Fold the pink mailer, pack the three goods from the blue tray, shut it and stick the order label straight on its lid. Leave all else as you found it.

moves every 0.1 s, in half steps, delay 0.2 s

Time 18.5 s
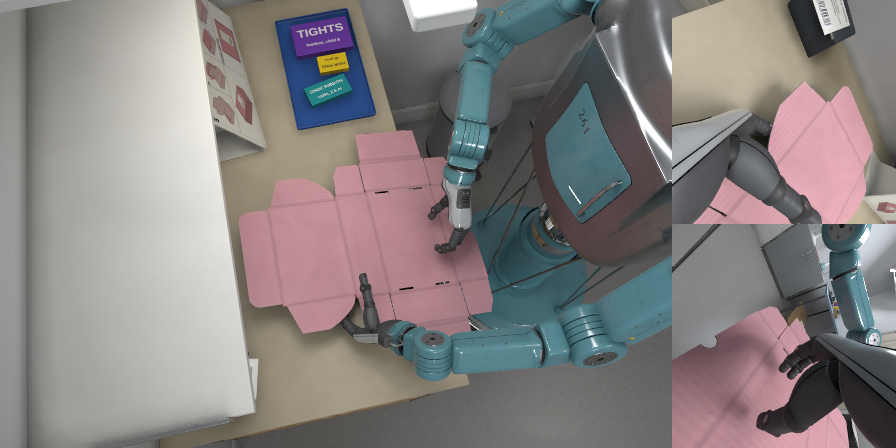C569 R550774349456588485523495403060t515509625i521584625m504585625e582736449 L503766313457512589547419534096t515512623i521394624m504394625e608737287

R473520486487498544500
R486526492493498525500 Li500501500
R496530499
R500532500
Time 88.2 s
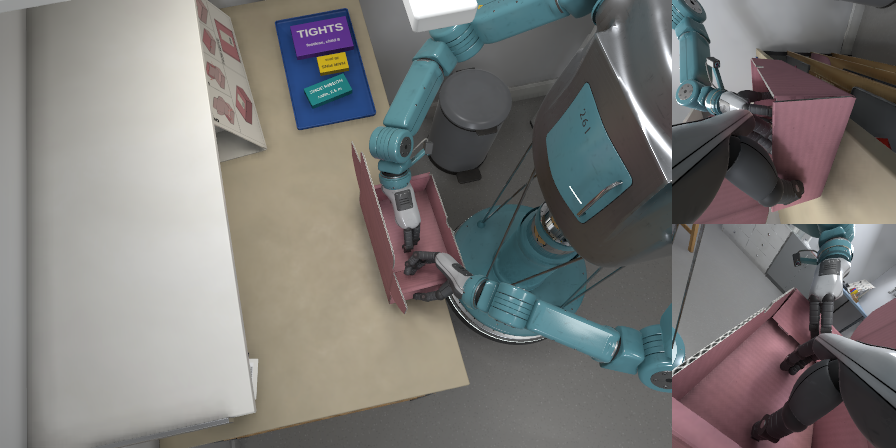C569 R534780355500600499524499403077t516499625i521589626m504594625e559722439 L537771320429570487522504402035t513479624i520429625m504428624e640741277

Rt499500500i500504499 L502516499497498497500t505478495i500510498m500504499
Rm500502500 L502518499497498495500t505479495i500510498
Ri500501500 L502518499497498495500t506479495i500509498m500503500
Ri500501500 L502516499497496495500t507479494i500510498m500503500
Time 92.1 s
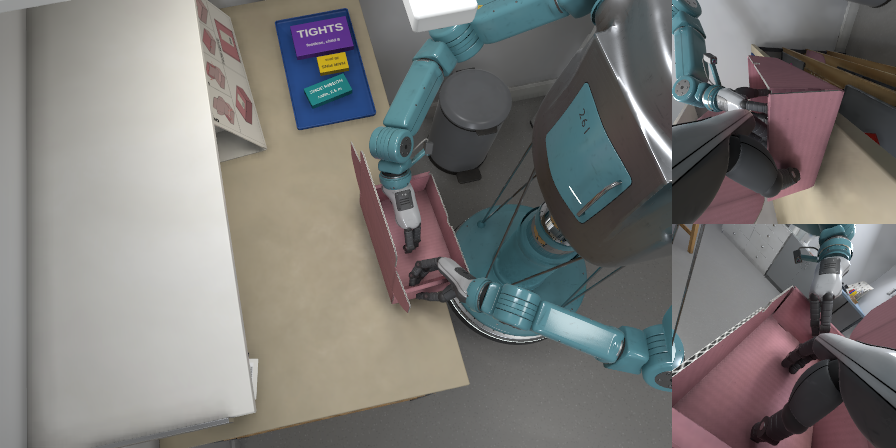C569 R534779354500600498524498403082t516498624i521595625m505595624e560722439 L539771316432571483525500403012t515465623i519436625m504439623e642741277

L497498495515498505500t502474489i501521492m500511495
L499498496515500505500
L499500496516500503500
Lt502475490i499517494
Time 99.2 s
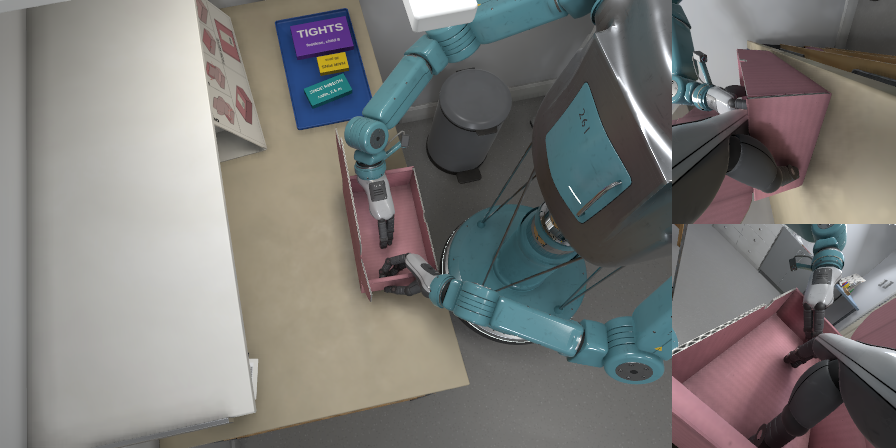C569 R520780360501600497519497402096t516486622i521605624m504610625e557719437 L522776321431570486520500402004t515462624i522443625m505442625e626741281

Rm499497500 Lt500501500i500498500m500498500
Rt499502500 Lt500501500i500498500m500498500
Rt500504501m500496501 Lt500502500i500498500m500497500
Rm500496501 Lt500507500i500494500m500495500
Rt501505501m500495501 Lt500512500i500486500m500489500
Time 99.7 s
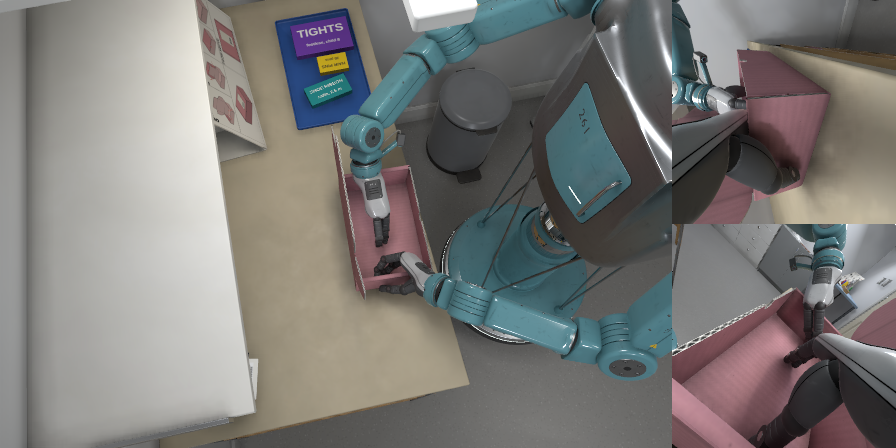C569 R518780361501600498518498402096t515487622i521605625m504609624e557719437 L521776321430571486519500402009t515464624i521441625m505440625e624741282

Rt501505501m500495501 Lt500517500i500482500m500485500
Rt501505501 Lt500519501i500481501m500483501
Rm500496501 Lt500520501i500482501m500482501
Rt500502500m500496501 Lt500515500m500486500
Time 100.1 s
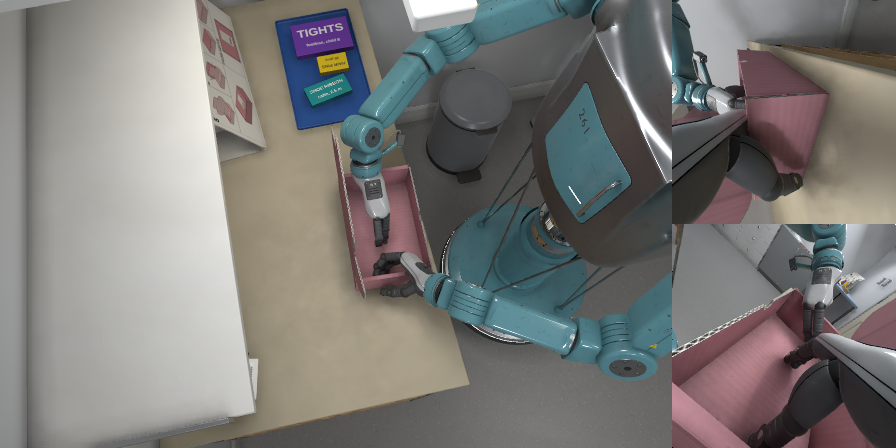C569 R518780361501600498518498402096t515490623i521605625m504608625e557719437 L521776321431571486519500402030t515475624i521429625m505430625e624741282

hold
Rm500496501
hold
hold
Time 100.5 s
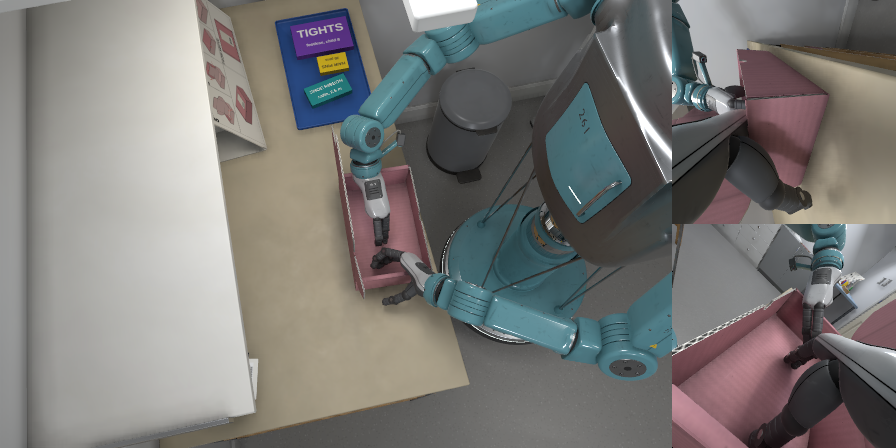C569 R518780361500600498518498402096t516491623i521605625m504606625e557719437 L521776321431571486519500402068t515495624i521411626m505411625e624741282

R499500504 L498498499
R499474504 L498492499
R499442504t500498501 L502482501501500498500
R499424502t500496501m500502500 L511456499505496491500
R499422502 L520432496509492484500
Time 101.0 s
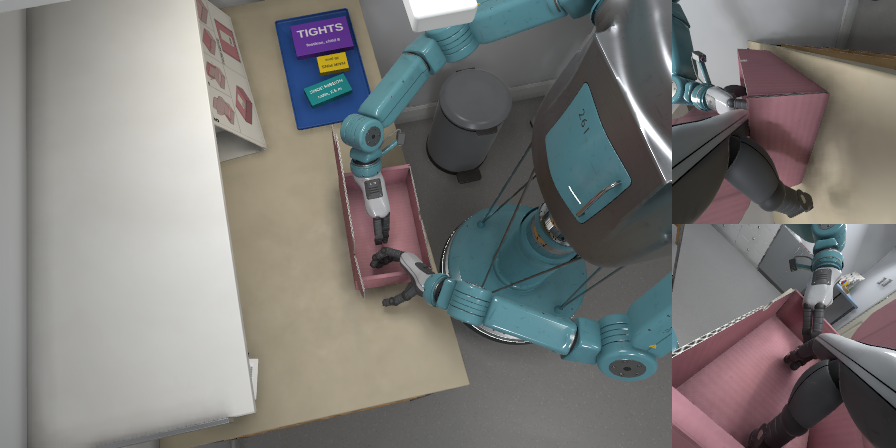C569 R518776361500600498518498402096t516492623i521605625m504603626e556717439 L521775321431571486519500402069t515495624i521411626m505411625e624741282

R499422502e484468520 L525420495513490479500
R500426506498504501500e486470525 L525422493515488479500t500503500i500497499m500497500
R500450527492520506500 L530440484519476485500t500509500i500491499m500492500
R502474551484538510500 L535460475524462490500t500513499i500489500m500486500
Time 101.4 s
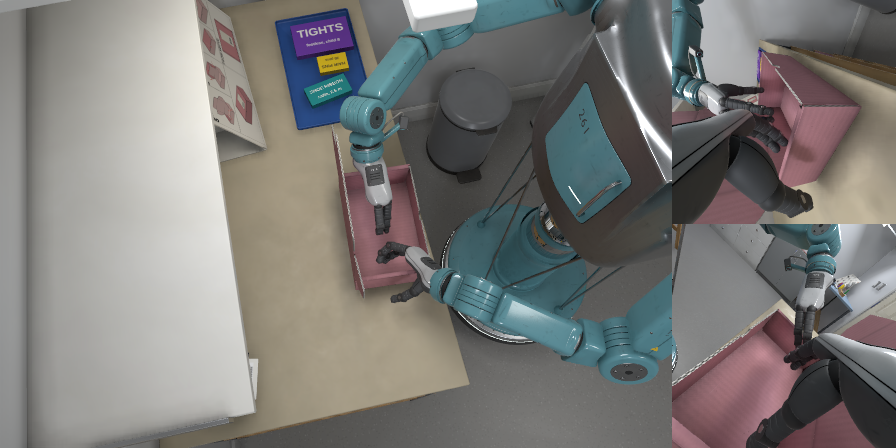C569 R518762361500600498518498402096t516488623i521605625m504605626e553713442 L524764321438578487524503403069t515495624i521411626m505411625e623740280

R505486566480548513500 L536470471528456492500t500514499i500486499m500486501
R507486569478552512500 L532470470527456493500m500490500e547518531
R507486569478552510500 L527474464527454493500
R504486570479550508500 L522476461526454495500
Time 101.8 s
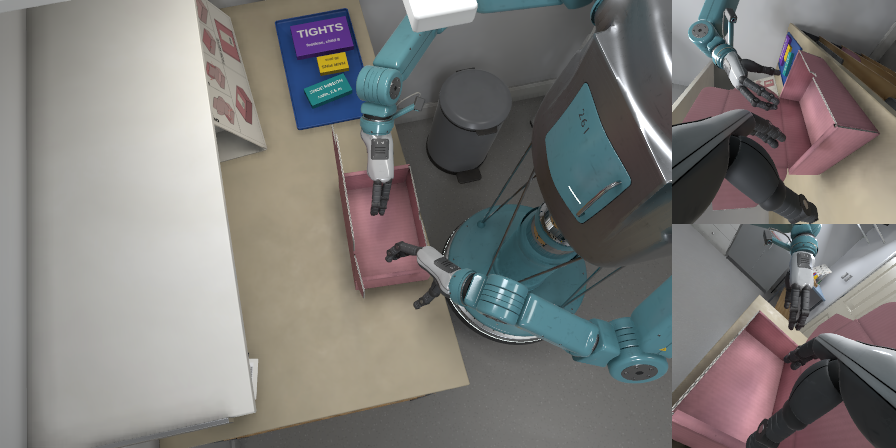C569 R518754370492599490495489401096t516488623i521605625m504605626e560712458 L532754316449585488546516413094t515507624i521399625m504398625e628742281

R499486575479552506500 L511480455526454495500
R491488579482552505500 L501486454526454495500
R478492581485552502500 L491494453527456493500e503506520
R465494583485554500500 L484498456525456495500e495502511
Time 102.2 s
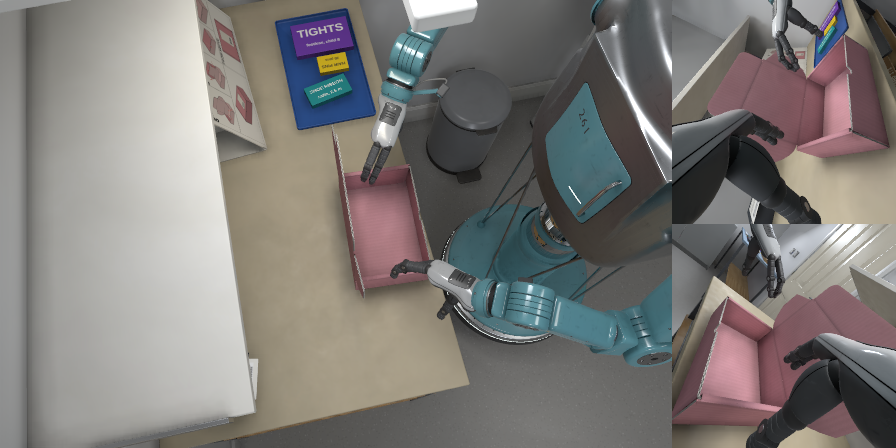C569 R518751385480596480461473412096t516488623i521605625m504605626e575711477 L536748308456589490572529437096t515512623i521394624m504394625e636745288

R458496586488556498500 L478500456525454495500e491500503
R455496587491556495500 L475502457526454495500e487498496
R454496591495556494500 L475504457526454495500e484498489
R458496586497552495500 L477504460524458497500e484498489
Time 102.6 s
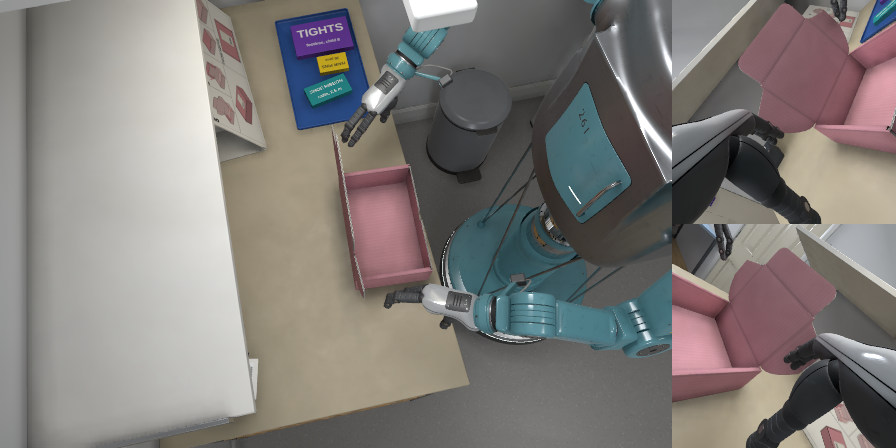C569 R512749402471593479431465437096t516488623i521605625m504605626e587710485 L534748299462592494589534470096t515512623i521394624m504394625e635746291

R473498555499534498500 L485500475515472498500e489498495
R489500522
R499502504500504500500
R500502500
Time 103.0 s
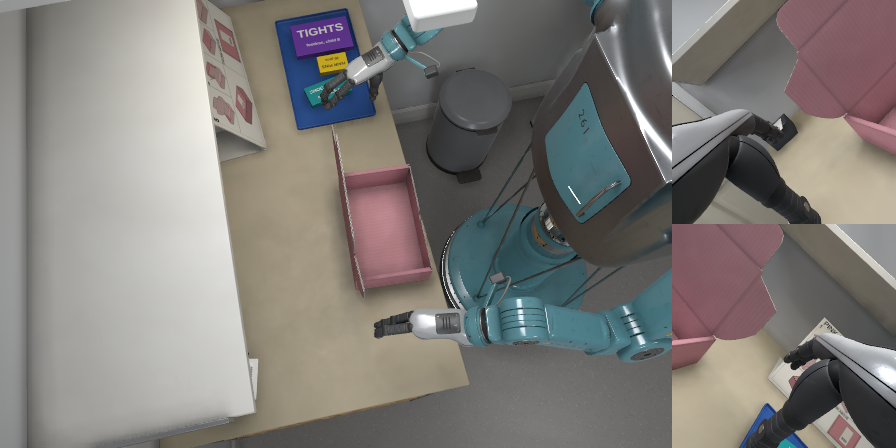C569 R504748418468594486413465464096t516488623i521605625m504605626e592712486 L529748291466594499594534502096t515512623i521394624m504394625e632745289

R501500498
hold
hold
hold
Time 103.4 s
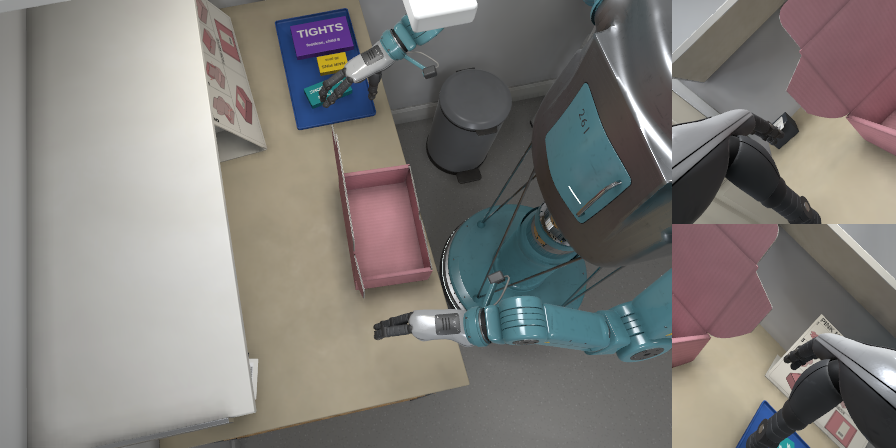C569 R504748419468594487413465466096t516488623i521605625m504605626e592712485 L529748291466594499594534503096t515512623i521394624m504394625e632745289

hold
L501498498
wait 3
E491500
E468500
E436500
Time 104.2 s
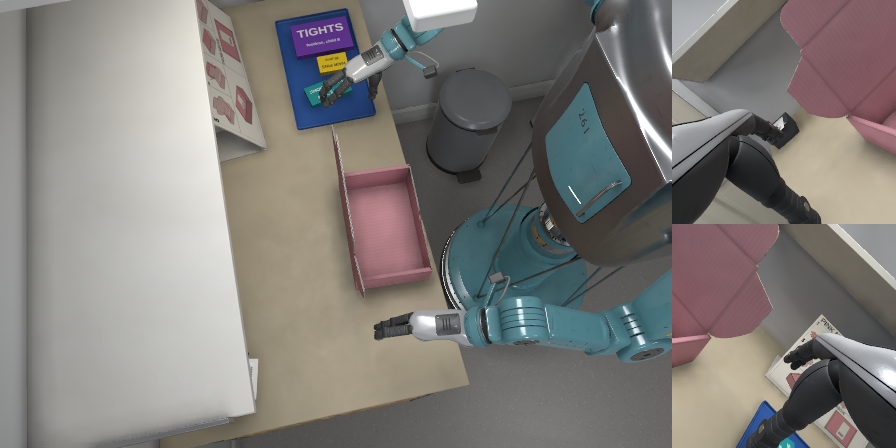C569 R504748419468594487413465466096t516488623i521605625m504605626e592713485 L530748291466594499594534503096t515512623i521394624m504394625e632745289

E409500
E399500
E411500
E441500
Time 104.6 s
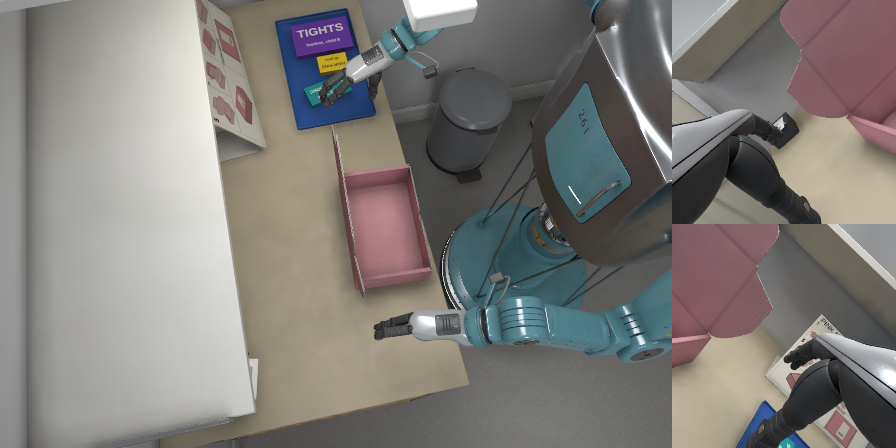C569 R504748419468594487413465466096t516488623i521605625m504605626e592713485 L530748291466594499594534503096t515512623i521394624m504394625e632745289

hold
hold
hold
hold
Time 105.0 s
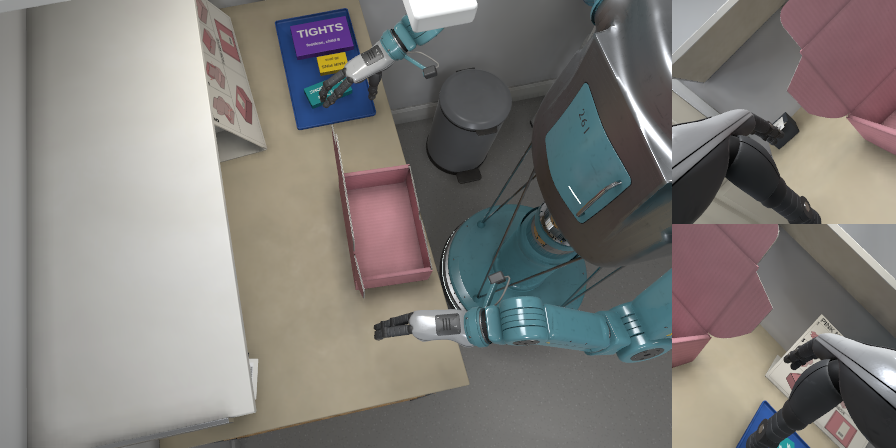C569 R504748419468594487413465466096t516488623i521605625m504605626e592713485 L530748291466594499594534503096t515512623i521394624m504394625e632745289

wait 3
Rt500497499i500505498m500502499
Rt500490496i500513494m500508496
Rt498483490i500519488m500517489
Rt501480486i500519486m500518487
Rt500484488i500515487m500517487
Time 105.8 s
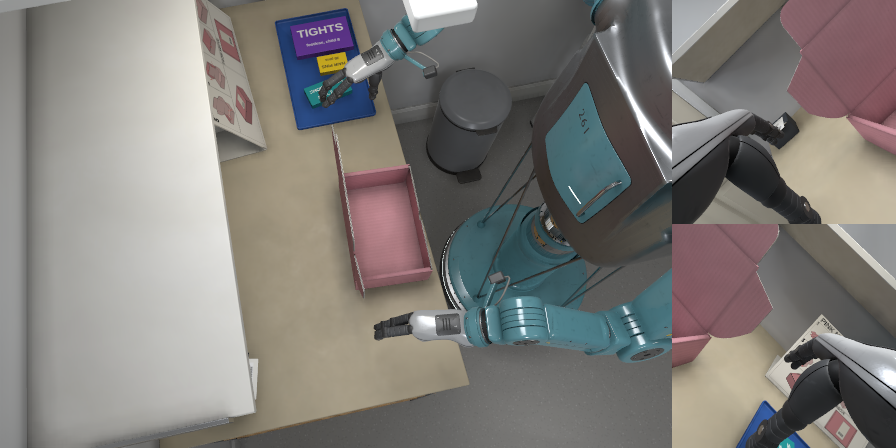C569 R504748419468594487413465466096t516485622i521608623m504608625e592713485 L530748291466594499594534503096t515512623i521394624m504394625e632745289

Rt499491491m500511491
Rt497496496
hold
R499502502502502500500t501502501i500496503m500497502
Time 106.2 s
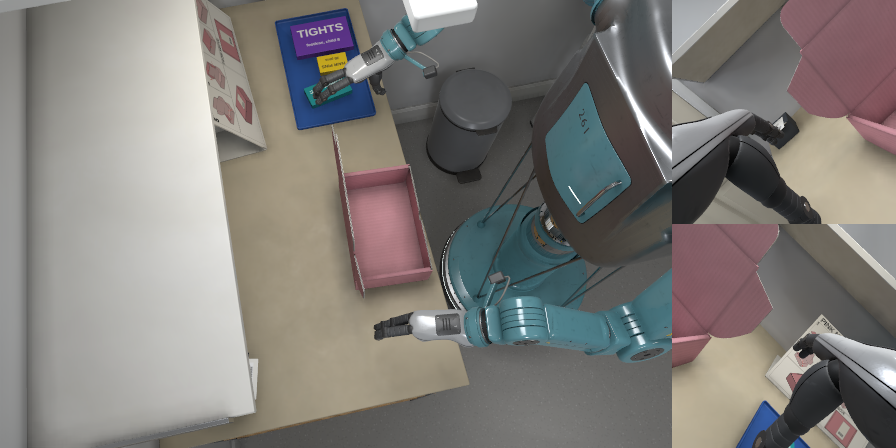C569 R504748419468594487413465466096t515465609i521628608m504628610e592713485 L530748291466594499594534503096t515512623i521394624m504394625e632745289

R489504521499516494500t502507506i500491507m500491507
R480508544497534486500t502512509i500487510m500488510
R477508555494546483500t501511508i500488509m500488509
R478506553494550485500t500509506i500495504m500495504
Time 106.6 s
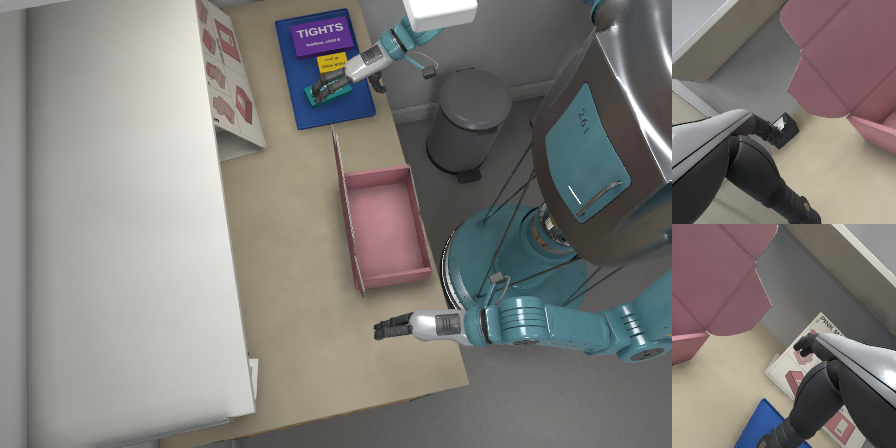C569 R502749422470595489409468473096t515467610i521624612m504625612e592714484 L530748291466594499594534503096t515512623i521394624m504394625e632745289

R480504553497550486500i500496502m500495503
R482502552498548486500t500501502m500499500
R486502557498546486500t500500499i500492503m500496501
R487500563498548486500t500496497i500499501m500499501
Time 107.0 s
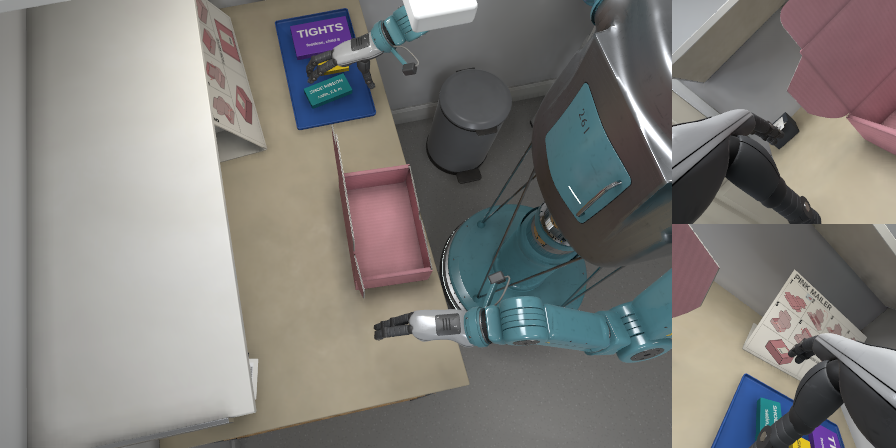C569 R499750432477597494403477503096t515478617i521616618m504617619e590718481 L530748291466594499594534503096t515512623i521394624m504394625e632745289

R486498576499550488500t500500499
R485500585499552490500t500506503i500501500
R478508590500552492500t500517507i500492503m500495501
R476516591499550494500t500501501i500501500m501500500e476498488
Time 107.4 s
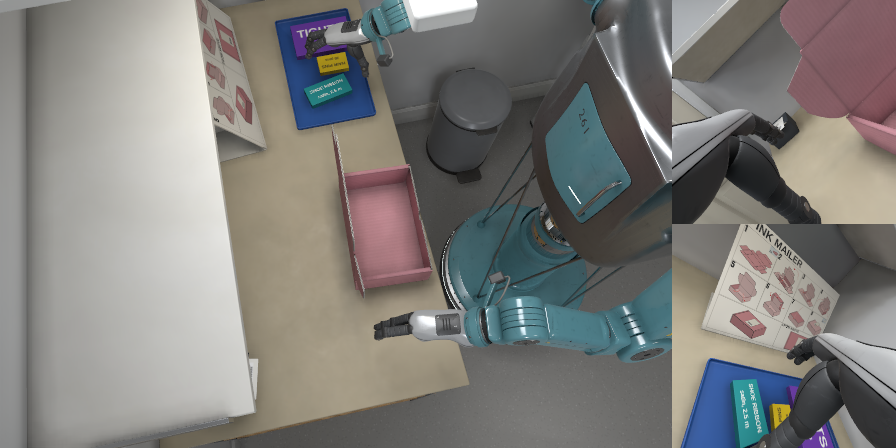C569 R496750446485599499408487537096t515476616i521613620m504615620e586720477 L530748291466594499594534503096t515512623i521394624m504394625e632745289

R475518587499550494500t500502501i500498501m500498501e474496486
R476516585499550496500t500492497i500505498m500503500
R479516578499550494500
R482516573499550494500t500496498
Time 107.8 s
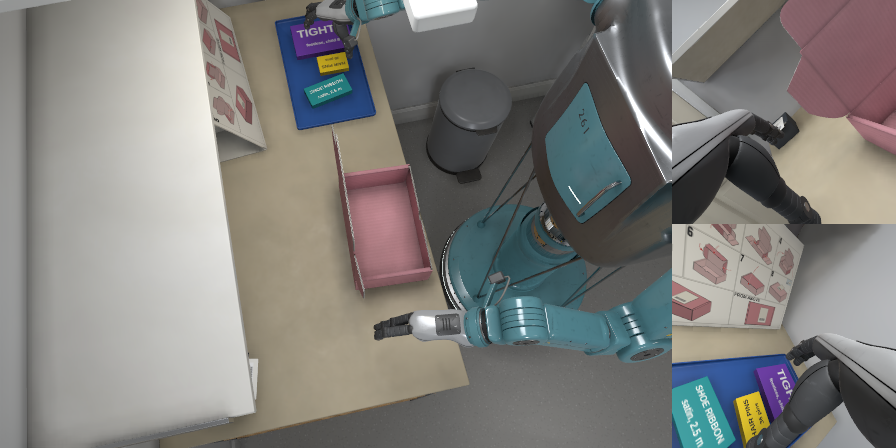C569 R492753465491600501427492568096t515484620i521611621m504613621e582719474 L530748291466594499594534503096t515512623i521394624m504394625e632745289

R484520566499550494500
R488528559496550493500
R491544546496544493500
R494556533499536496500
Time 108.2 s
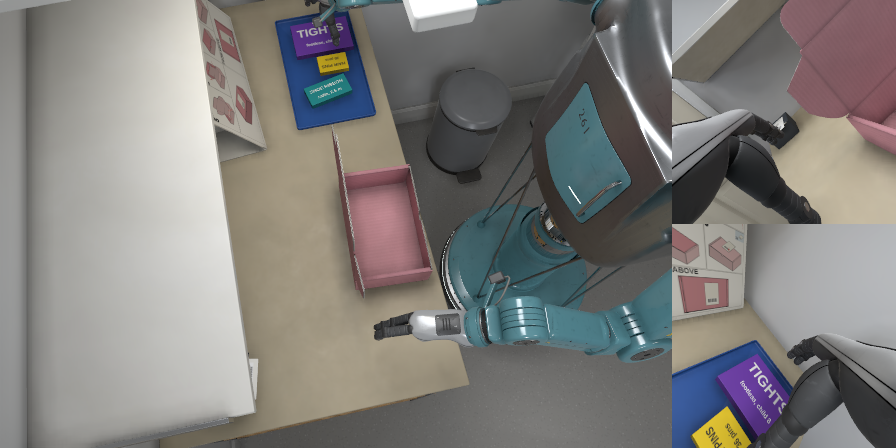C569 R488757482497600501461498592096t515480618i521614619m504615621e571718466 L530748291466594499594534503096t515512623i521394624m504394625e632745289

R498542515500522498500
R499516504
hold
hold
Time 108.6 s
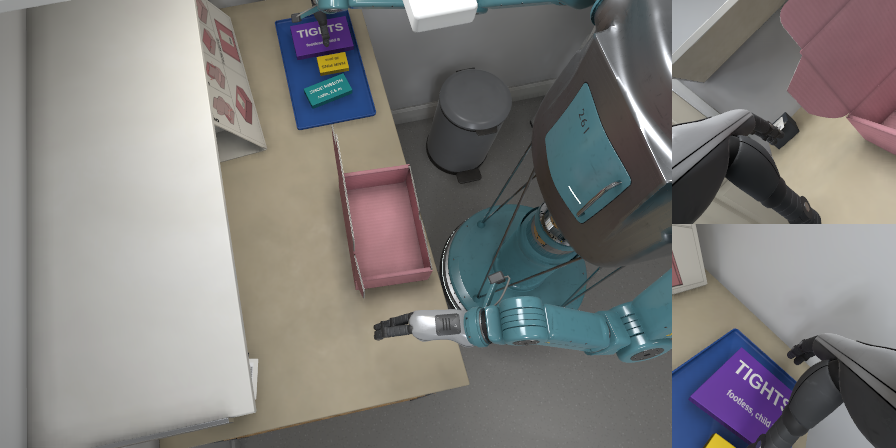C569 R487766487500600500482501598096t515479618i521614619m504615621e565717461 L530748291466594499594534503096t515512623i521394624m504394625e632745289

hold
R483508496500498515500m500499500
R465514491497496528500t500503501i500498501m500497500
R460520488493496531500t500501501m500498501
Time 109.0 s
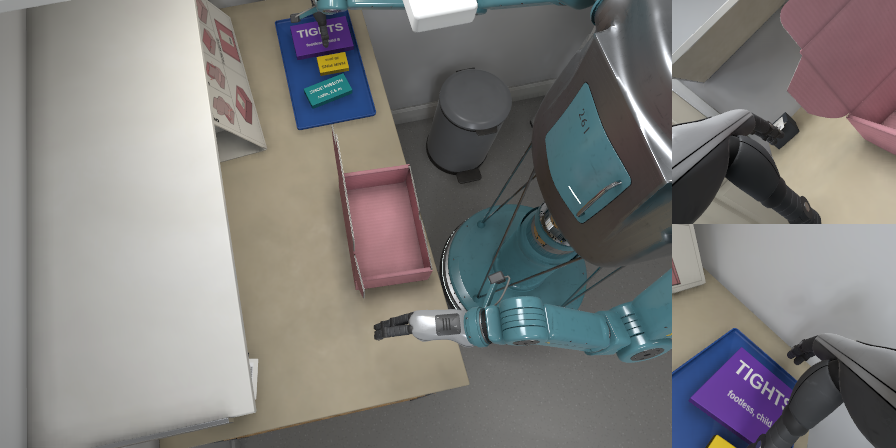C569 R486766487499600500482500598096t515479618i521614619m504615621e565717461 L530748291466594499594534503096t515512623i521394624m504394625e632745289

R462524489495498528500t500502501
R476536494t500505502i500497501m500498501
R487546497500500506500t500501500i500500501m500500501
R496542499t500503501i500499500m500499500
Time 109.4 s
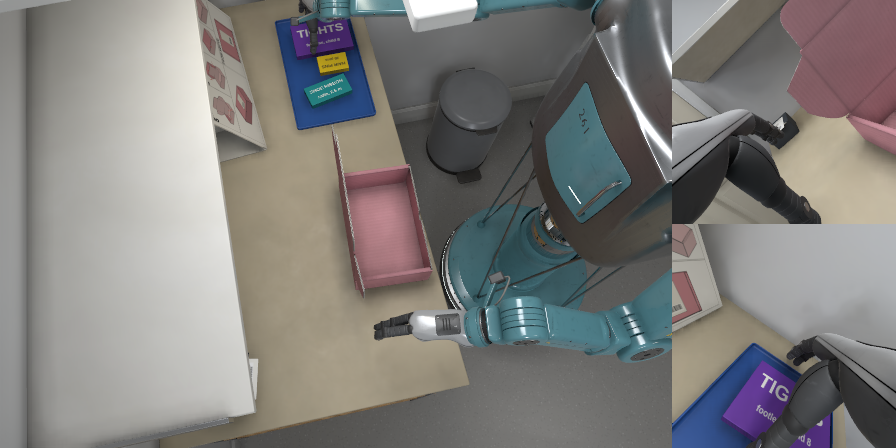C569 R478771485479598496480500598096t515481619i521612620m504613622e567719460 L530748291466594499594534503096t515512623i521394624m504394625e632745289

R500532498t500498500i500501500m500501500
R500516500t500498500
hold
hold
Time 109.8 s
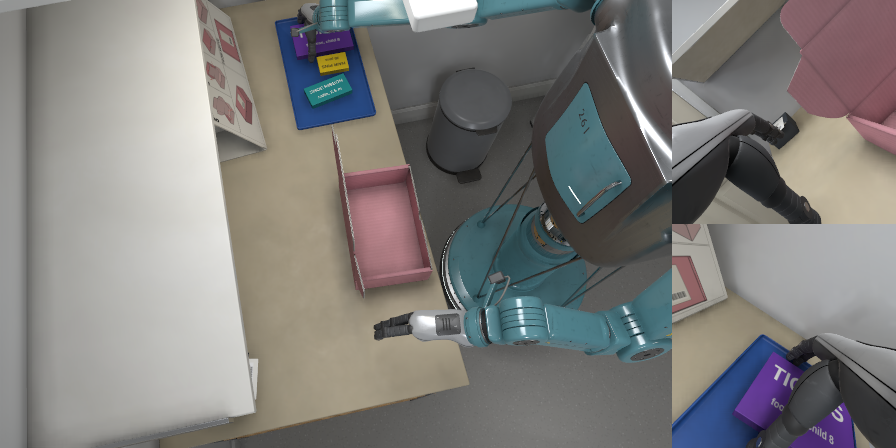C569 R477778485478597496480499598096t515483620i521611621m504612622e565720456 L530748291466594499594534503096t515512623i521394624m504394625e632745289

Rt500503502i500497502m500497502
Rt500506503i500494503m500495503
Ri500494503m500494503
Rt500507503i500494503m500494502
Ri500496502m500494501
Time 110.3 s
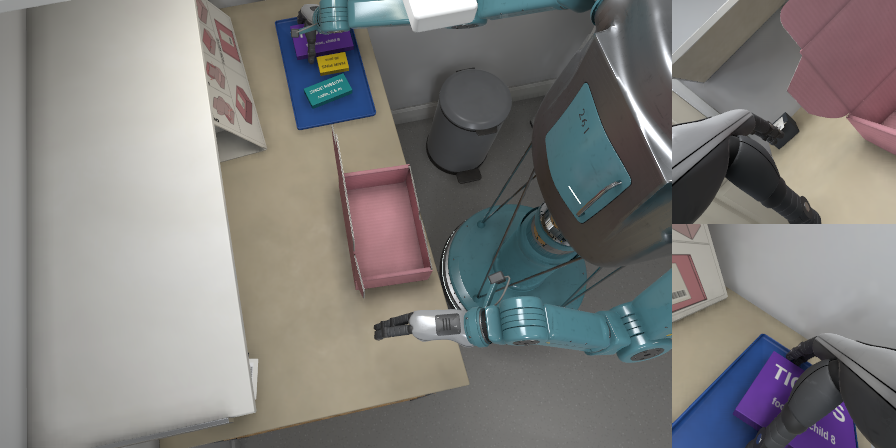C569 R477779485478597496480499598096t515483621i521610622m504611623e565720456 L530748291466594499594534503096t515512623i521394624m504394625e632745289

Rt500504501i500496501m500495500
Rt500503501i501500500m500495500
Rt500498499i500502499m500495500
Ri500497501m500499500
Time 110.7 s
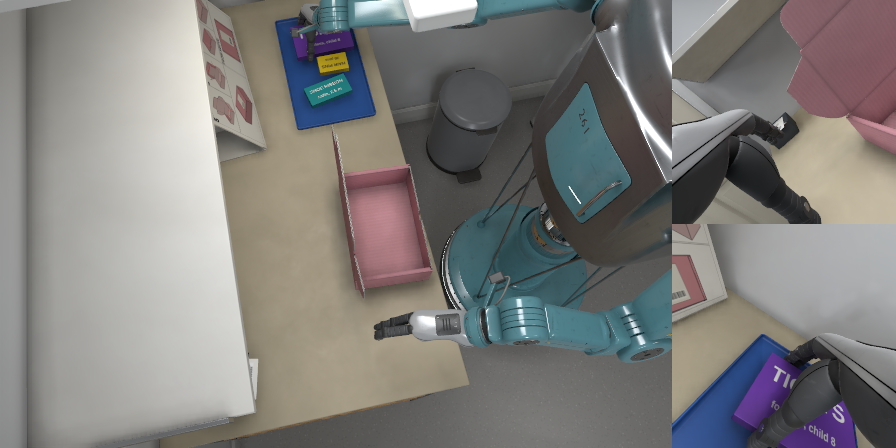C569 R477779485478597496480499598096t515489623i521605625m504604625e565720456 L530748291466594499594534503096t515512623i521394624m504394625e632745289

Rt500504501i500492502m500498501
Rt500512503i500489503m500497501
Rt500514504i500490503m500494501
R500498500
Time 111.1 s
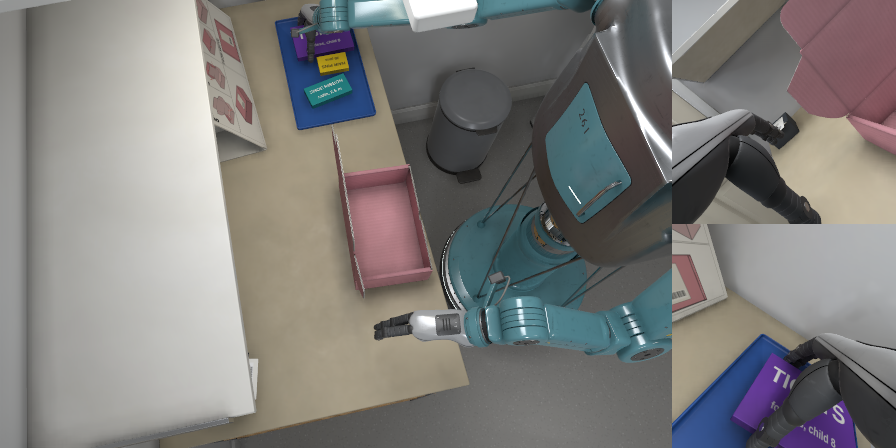C569 R477778485478597496480499598096t515488623i521602625m504603625e565720456 L530748291466594499594534503096t515512623i521394624m504394625e632745289

R500482500t500514503i499488501m500492500
R500464500t500513503
R500452500t500514503m500494500
R500454500
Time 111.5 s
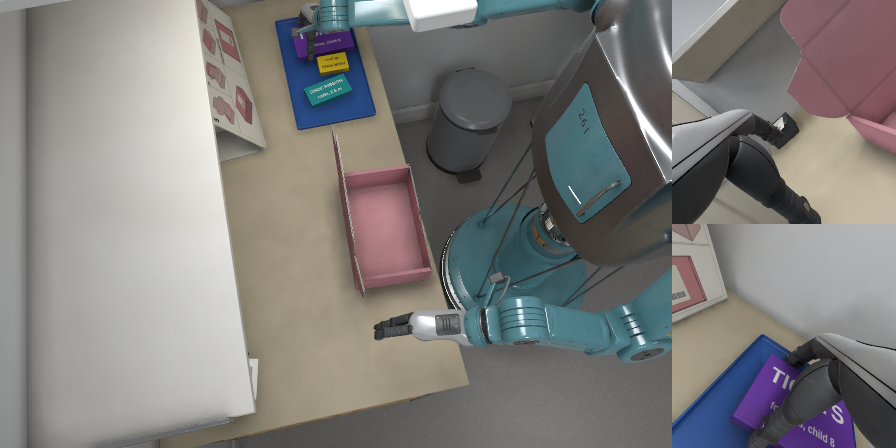C569 R477776485478597496480499598096t515489624i521600626m504600625e566720457 L530748291466594499594534503096t515512623i521394624m504394625e632745289

R500472500
hold
hold
hold
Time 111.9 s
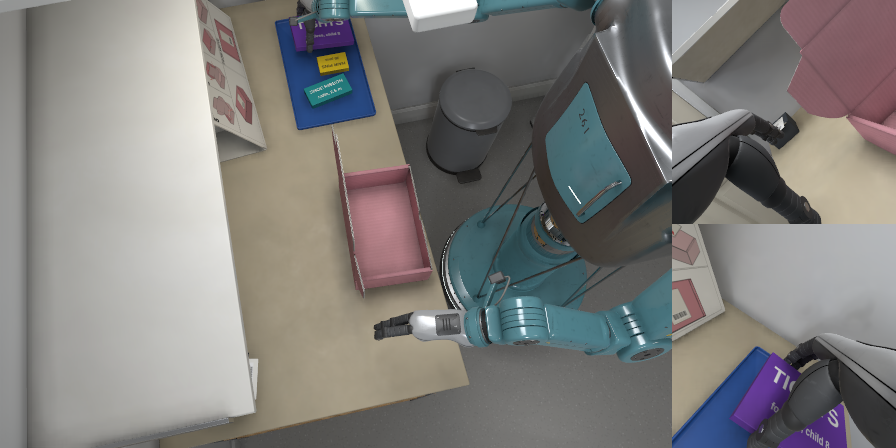C569 R477769485478597496480499598095t515489623i521599625m504600625e566719459 L530748291466594499594534503096t515512623i521394624m504394625e632745289

R514474467506492490500e506500509
R531450434510484481500e511504512
R545456410508476483500e526518512
R549476403504472493500e540528512
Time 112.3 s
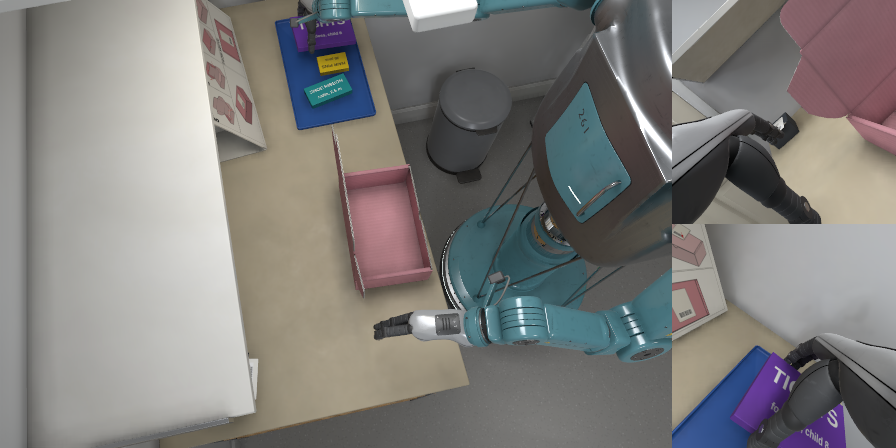C569 R480764479484599499475497597095t515489623i521599625m504600625e568720460 L530748291466594499594534503096t515512623i521394624m504394625e632745289

R553490400501468498500 L500500502
R553494400500466498500
R553496400499464496500
R552494398497464497500
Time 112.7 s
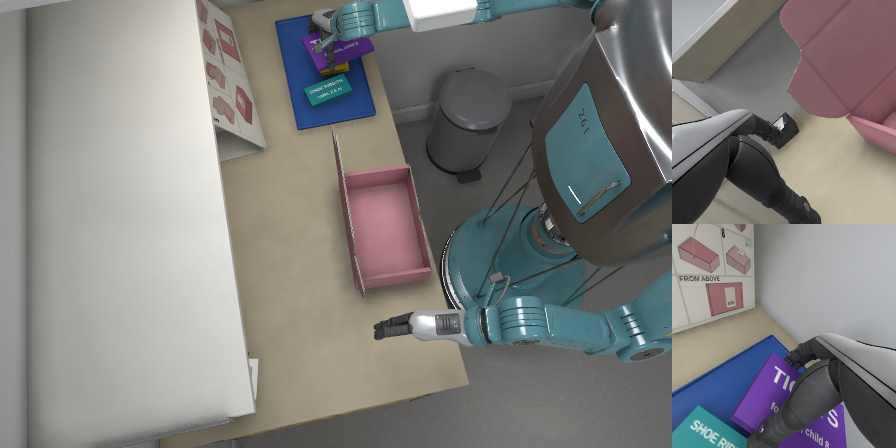C569 R490760458487599498454496589095t515489623i521599625m504600625e576726463 L530748291466594499594534503096t515512623i521394624m504394625e632745289

R554492395493464496500e525514502
R553490392491462496500e520512499
R551488394491462496500e515512494
R550486396489462497500e510514489
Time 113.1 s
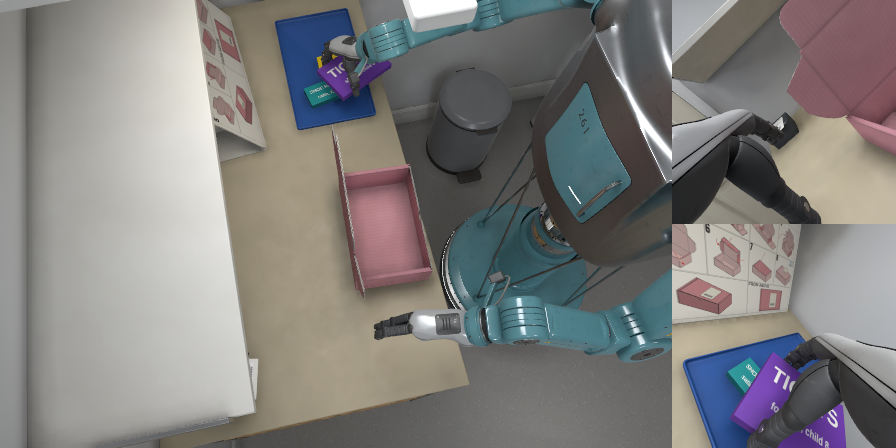C569 R500759439490599493435499576095t515489623i521599625m504600625e581729463 L530748291466594499594534503096t515512623i521394624m504394625e632745289

R546484399489464497500e507512486
R545482402489464499500e504512483
R543484400489464499500e501512479
R542488398490462501500e495514474
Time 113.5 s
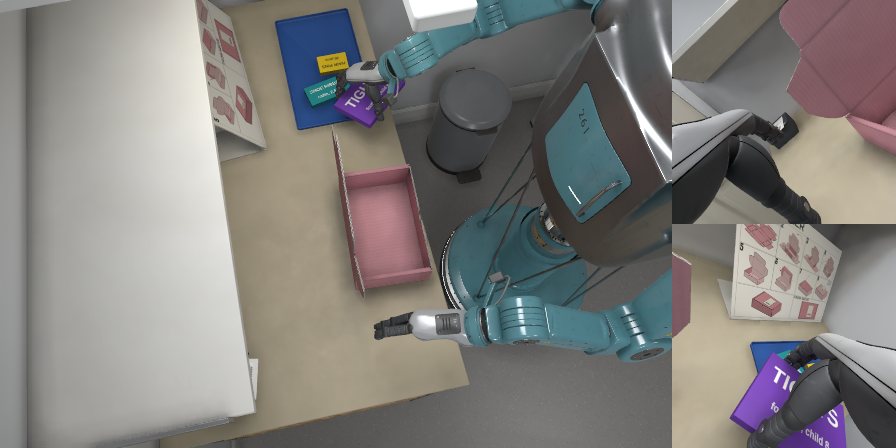C569 R510756418495599484417505556095t515489623i521599625m504600625e583731461 L530748291466594499594534503096t515512623i521394624m504394625e632745289

R538488391492462502500e491512465
R535492386494462501500e484512455
R526494386497462503500
R519496388499464504500
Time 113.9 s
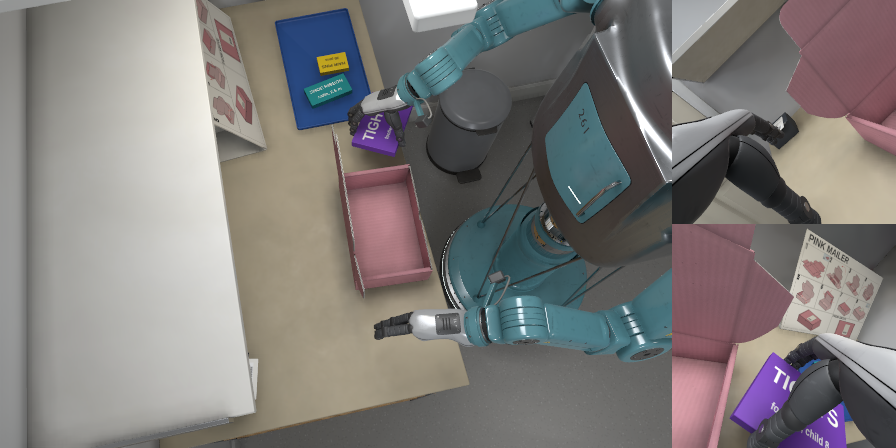C569 R519753395499597477405506531095t515489623i521599625m504600625e583734455 L530748291466594499594534503096t515512623i521394624m504394625e632745289

R510494388501464506500
R509496388505464505500
R506500387507466504500
R506504387509468504500e466488424
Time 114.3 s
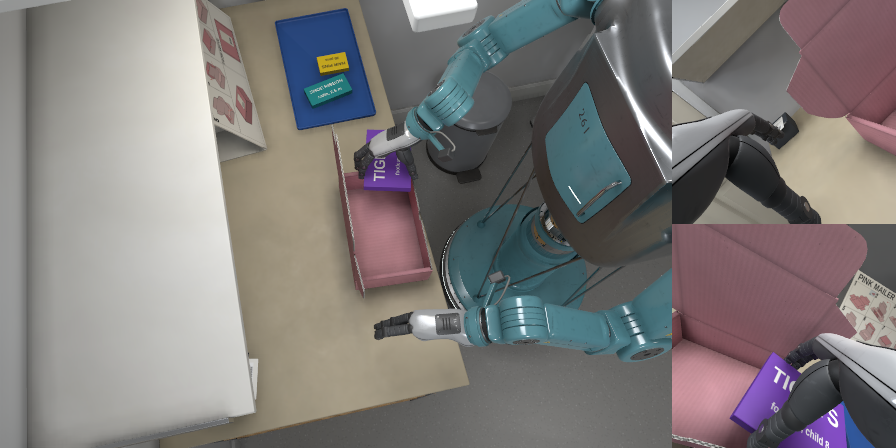C569 R523752372502598478400503505095t515489623i521599625m504600625e578735443 L530748291466594499594534503096t515512623i521394624m504394625e632745289

R504522396512478505500e475488426
R502544413512488505500
R501566446507496502500
R497580480
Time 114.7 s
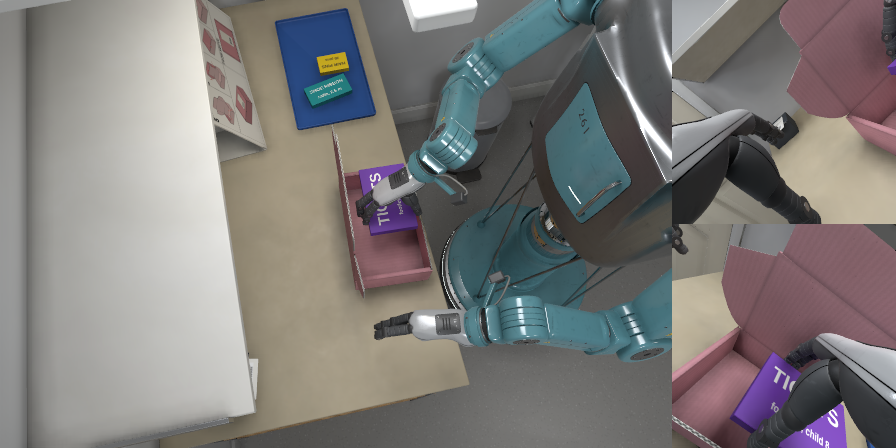C569 R524757347502599488401500485095t515489623i521599625m504600625e571733423 L530748291466594499594534503096t515512623i521394624m504394625e632745289

R496590501
R497586505 L500500500
R497562503
R498536500t500510503i501493502m499496501
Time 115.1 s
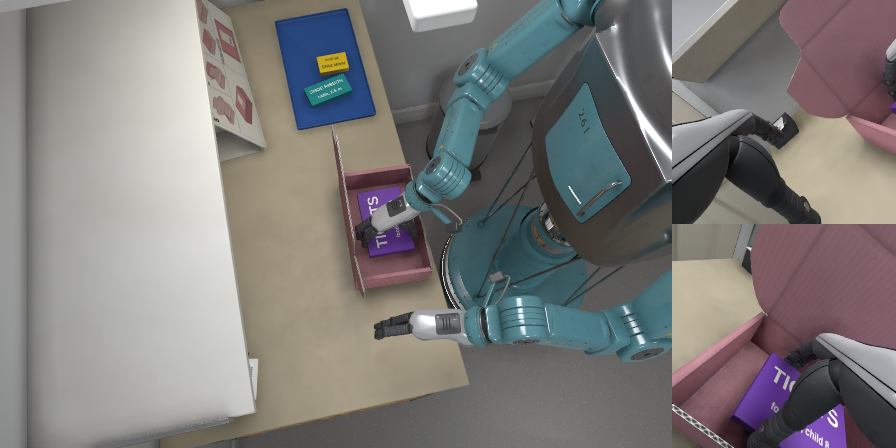C569 R524772345502599489401500485095t515489623i521599625m504600625e574735421 L530748291466594499594534503096t515512623i521394624m504394625e632745289

R500514500t500503501i500498501m500499500
Rt500499500i500501500m500501500
Rt500499500m500501500
Rt500499500i500501500m500502500
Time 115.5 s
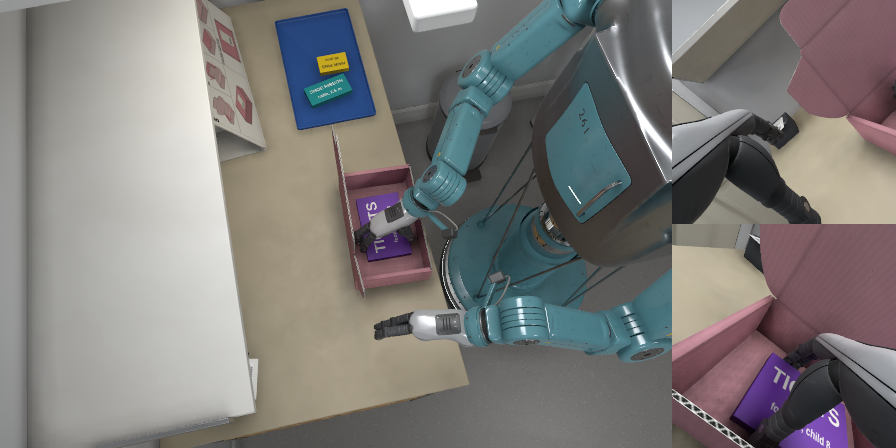C569 R523779345502599488401500485096t515487623i521601625m504601625e577737422 L530748291466594499594534503096t515512623i521394624m504394625e632745289

Rt500499499i500502500m500502500
Rt500496498i500505499m500506499
Rt500495497i500508497m500508498
Rt500498499i500505498m500509498
Rm500503499
